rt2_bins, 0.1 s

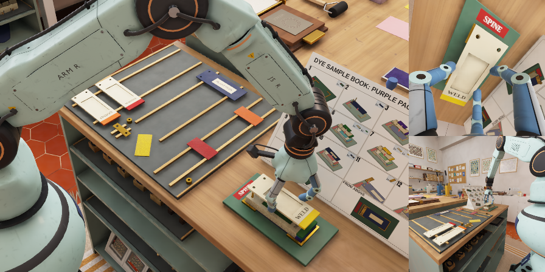R 441 -332 69, 2 3 -100, 100 0 2, 64, tips 0 -51 147, 29 18 148, -30 18 146. Base. Camera -174 -638 880, 53 48 -70, 70 -72 3

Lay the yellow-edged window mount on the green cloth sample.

0 128 128 128 128 128 128 166 128 128 128 128 128 128 128 128 128 128 128 128
